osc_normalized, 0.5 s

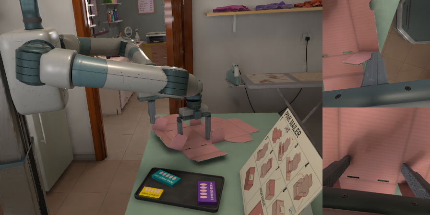R 663 -35 15, 0 0 -100, 100 9 0, 128. L 501 132 75, -1 0 -100, -99 -10 1, 0. Base. Camera 228 -1166 610, 23 92 -33, 96 -26 -6

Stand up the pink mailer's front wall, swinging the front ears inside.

[0.000, 0.000, 0.000, 0.000, 0.000, 0.000, -1.00, 0.325, 0.035, 0.023, 0.000, 0.000, 0.000, 0.99, 0.000, 0.000, 0.000]
